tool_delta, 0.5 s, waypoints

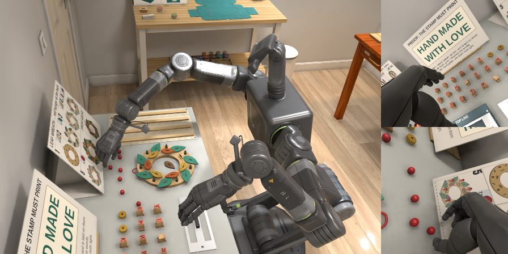R -286 1033 1077, -20 98 7, -44 -2 -90, 22, tips 15 21 125, 15 72 125, 6 43 74, -10 40 66, -21 39 60. L 63 790 638, -2 100 0, 98 2 17, 96, tips 15 12 123, 21 -106 124, 4 -106 125, -13 -107 122, -28 -104 102. Base. Camera 1898, 2 62 78, 100 -3 0

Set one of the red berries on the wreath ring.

R506498522500500500495t500503500i500498500m500500500r500500501l500500499 L500500500500500500500 B500501500
